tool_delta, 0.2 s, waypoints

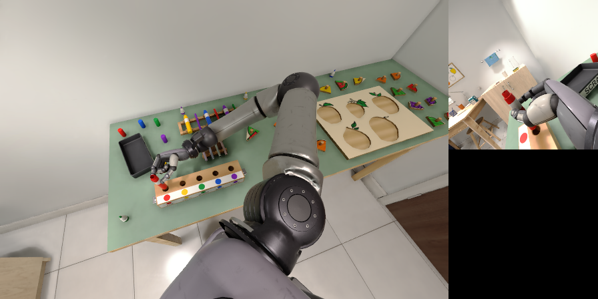R -190 467 188, -25 9 -96, -97 0 25, 6, tips 13 26 104, 13 52 105, 5 37 55, -8 35 48. Base. Head -48 58. Camera 578, 0 85 52, 100 0 0

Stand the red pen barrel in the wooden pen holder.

R497499499500504499494t501505499i501494498m500500500r500500500 B500500500 E500500
